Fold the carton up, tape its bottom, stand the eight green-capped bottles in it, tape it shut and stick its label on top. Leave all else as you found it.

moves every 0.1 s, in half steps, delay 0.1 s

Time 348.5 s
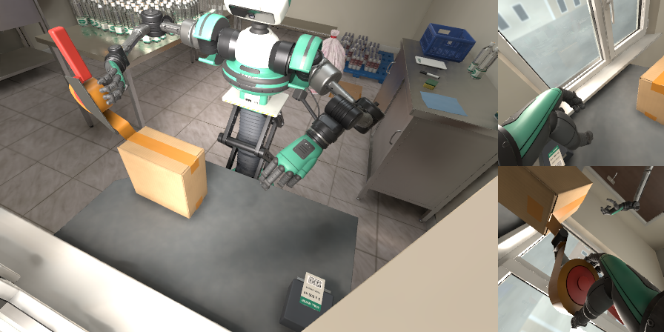C546 R385599412454505411589503454096t500490621i523608622m504605623r486597621l471582610e391585550 L520607347474596509566511574047t515484624i523423625m506422625r490459566l478461560e599600415

R511498463508500495500 L537498519491496493500
R513494463506500495500 L539496519491496493500
R515494459508500495500 L539498519493494493500
R516496451511502493500 L535500519493496493500
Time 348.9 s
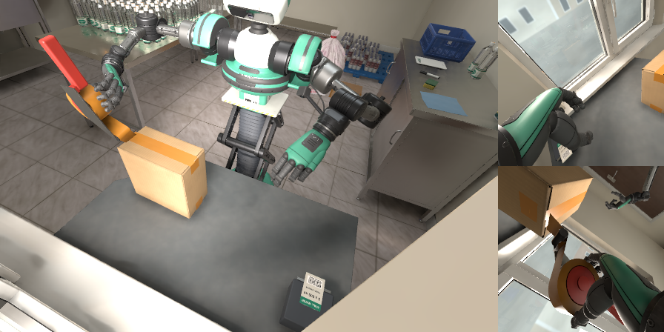C546 R386600404454513412589503454096t500490621i523608622m504605623r486597621l471582610e388586542 L527607350479598502564512576047t515484624i523423625m506422625r490459566l478461560e607599421

R517498445513502491500 L533500517493496493500
R515500441513504491500e487508435 L531498517493496493500
R517500439515502491500 L531498517493494493500
R531500420521502490500 L521498512
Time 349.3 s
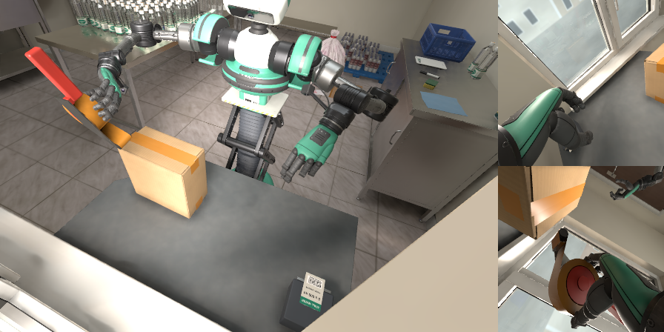C546 R389601393454523414588502453096t501490621i523608622m504605623r486597621l471582610e386590530 L533607353483598496562514577047t515484624i523423625m506422625r490459566l478461560e614595427

R548504400530502482500 L509498507
R575506398540504477500
R595510416546504474500
R615508445550504472500e534472378
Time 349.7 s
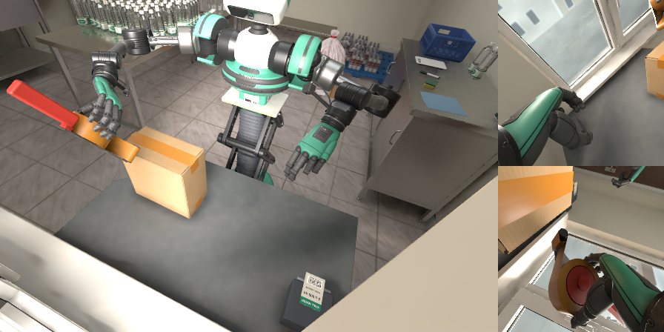C546 R403604373458552425588503452096t501490621i523608622m504605623r486597621l471582610e387590501 L535607354484599495561514578047t515484624i523423625m506422625r490459566l478461560e616594429

R627506472553504470500e539466397
R632506487553504470500e546466401
R629512489553504470500e556472400
R626512482553504470500e566476405
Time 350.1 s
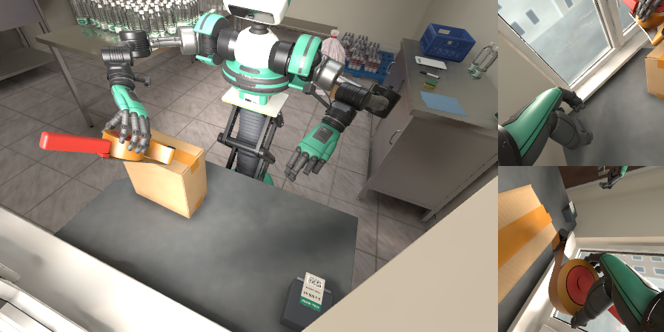C546 R425607370467579448587503451096t501490621i523608622m504605623r486597621l471582610e394585485 L535607355484599495561514578047t515484624i523423625m506422625r490459566l478461560e616593429

R626512480553504470500
R622514484550504472500
R616512485546504474500
R593510490536502479500 L502498502
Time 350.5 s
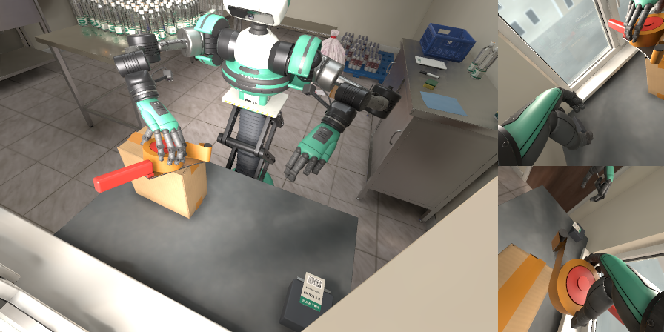C546 R450611367484597482586505449096t500490621i523608622m504605623r486597621l471582610e409581465 L535607354484599495561514578047t515484624i523423625m506422625r490459566l478461560e616594429

R569506492527502484500
R536502497515502491500e538490477
hold
hold
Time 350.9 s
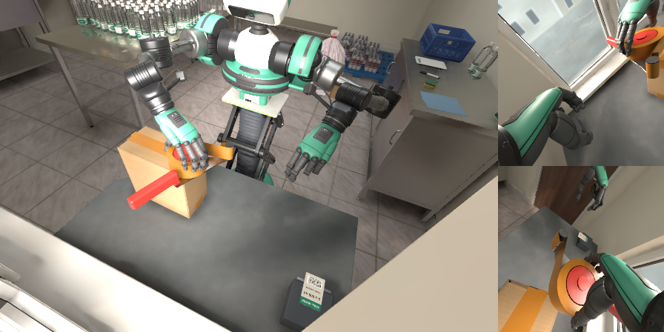C546 R463613366493600499586506449096t500490621i523608622m504605623r486597621l471582610e423580456 L536607354484599495561514578047t515484624i523423625m506422625r490459566l478461560e616594429

R498496502
hold
hold
hold
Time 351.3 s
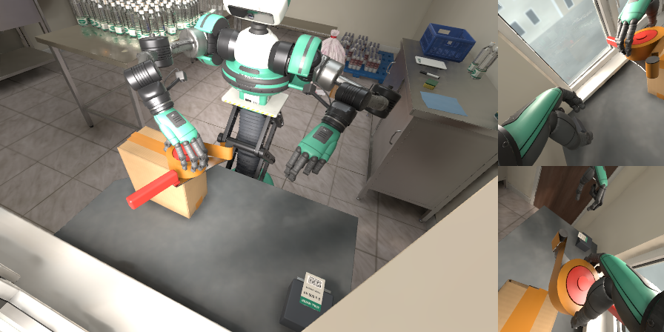C546 R462613366493600499586505449096t500490621i523608622m504605623r486597621l471582610e423579456 L535607354484599495561514578047t515484624i523423625m506422625r490459566l478461560e616594429

L502498500
hold
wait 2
B500502500
B500508500
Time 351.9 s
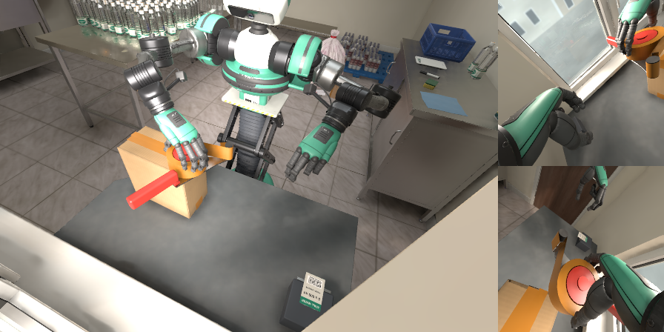C546 R462613366493600499586505449096t500490621i523608622m504605623r486597621l471582610e422579456 L536607354484599495561514578047t515484624i523423625m506422625r490459566l478461560e616594429

R502494502 B500517500
B500528500
R510496499 B500537500
B500545500
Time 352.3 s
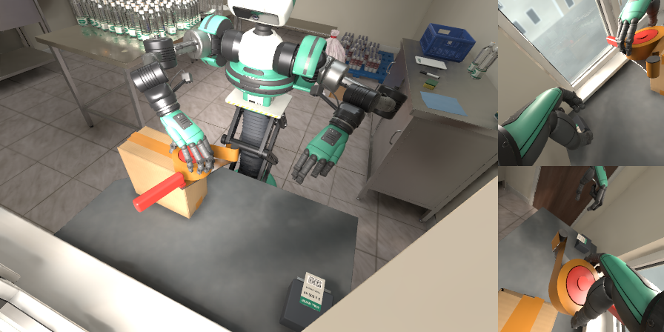C546 R468612364493600498586505449096t500490621i523608622m504605623r486597621l471582610e428579454 L542607352485599495561514578047t515484624i523423625m506422625r490459566l478461560e621594427

B500551499
B499555499
B499556499
B500556500
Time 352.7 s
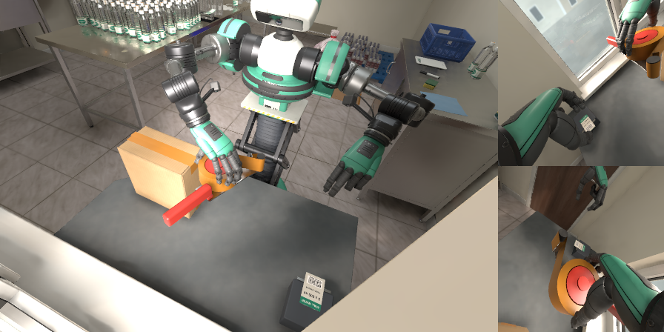C546 R488613355493600499586505449096t500490621i523608622m504605623r486597621l470582610e446579446 L561607343484599495561514578047t515484624i523423625m506422625r490459566l478461560e639594419

L502498502 B500555500
B500551500
B499545500
B500538500
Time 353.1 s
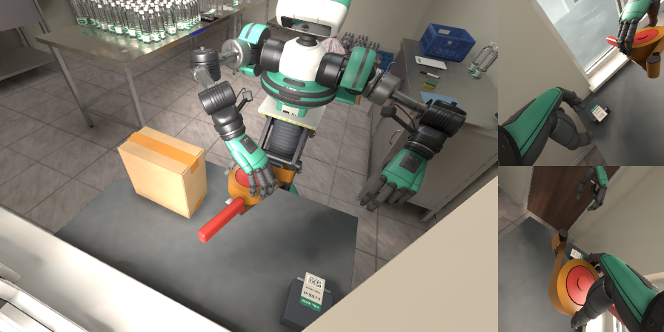C546 R508613347493600499586506449096t500490621i523608622m504605623r486597621l470582610e466579437 L582607334484599495561514578047t515484624i523423625m506422625r490459566l478461560e659594410

B500529500
B500519499
B500509500
hold
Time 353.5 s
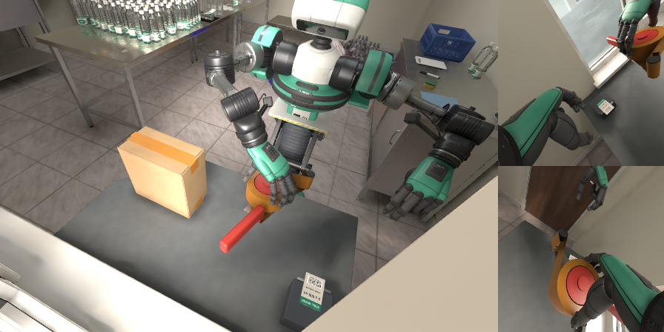C546 R518613342492600499586506449096t500490621i523608622m504605623r486597621l470582610e478579432 L592607330484599495561514578047t515484624i523423625m506422625r490459566l478461560e672594405

hold
hold
hold
hold
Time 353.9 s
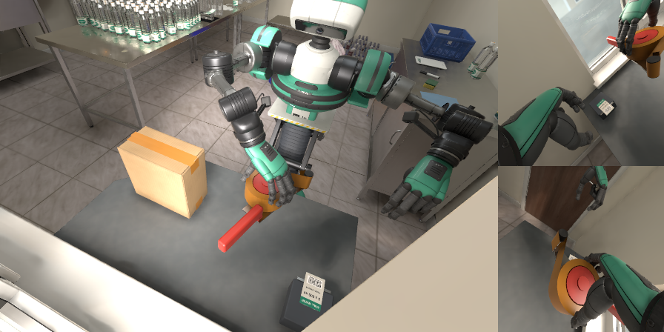C546 R517613343493600498586505449096t500490621i523608622m504605623r486597621l471582610e478579432 L590607330484599495561514578047t515484624i523423625m506422625r490459566l478461560e671594405

hold
hold
hold
hold
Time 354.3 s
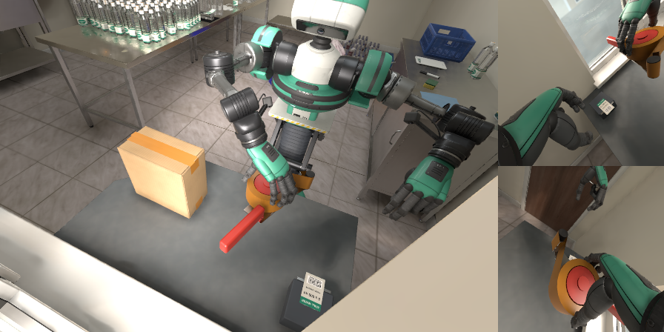C546 R518613343493600499586505449096t500490621i523608622m504605623r486597621l470582610e478579432 L591607330484599495561514578047t515484624i523423625m506422625r490459566l478461560e672594405

Re502514498
Re507528493
R502498502e509538493
Re513538491
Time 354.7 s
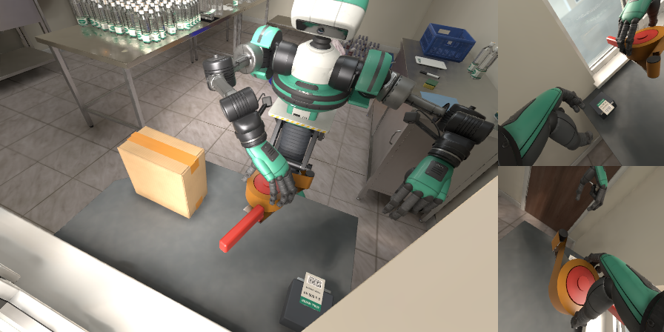C546 R517612343493600498586505449096t500490621i523608622m504605623r486597621l470582610e478582432 L591607330484599495561514578047t515484624i523423625m506422625r490459566l478461560e671593405

R500498502e515536491
Re519534492
Re523534490
Re521528492
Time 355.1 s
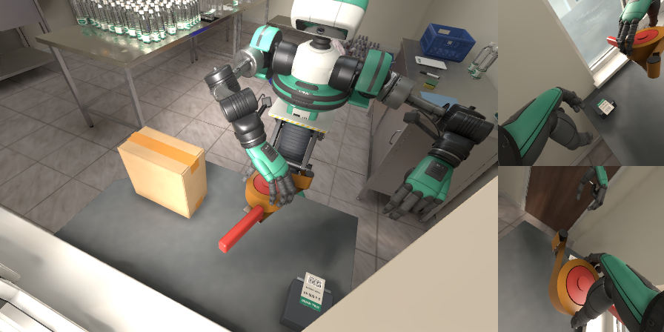C546 R517613343493600498586505449096t500490621i523608622m504605623r486597621l470582610e481589430 L591607330484599495561514578047t515484624i523423625m506422625r490459566l478461560e671594405

R502498502
hold
hold
hold
R500530502
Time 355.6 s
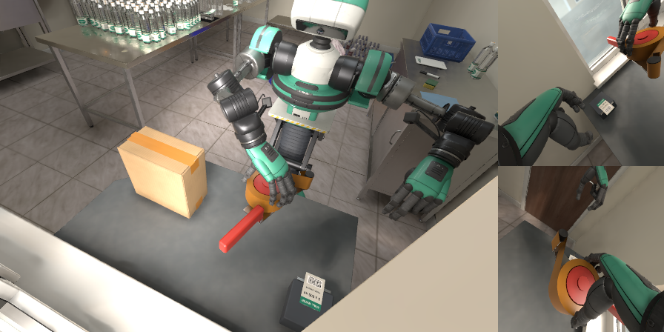C546 R517613343493600498586505449096t500490621i522608622m504605623r486597621l470582610e483593429 L591607330484599495561514578047t515484624i523423625m506422625r490459566l478461560e671594405

R498566500
R496604500
R496616500500500500500
R496626502
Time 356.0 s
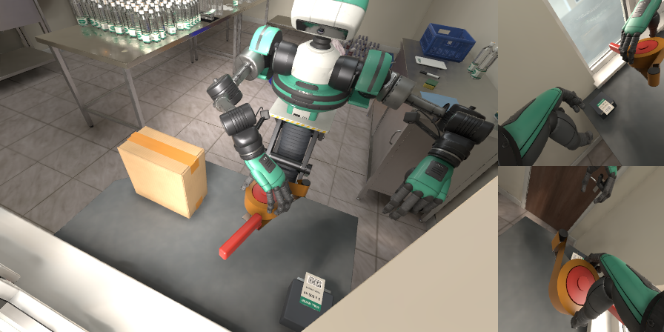C546 R517624343493600498586505449096t500490621i522608622m504605623r486597621l470582610e482600431 L591607330484599495561514578047t515484624i523423625m506422625r490459566l478461560e672594405

R498626502
R498622500
R498620500
R498608500
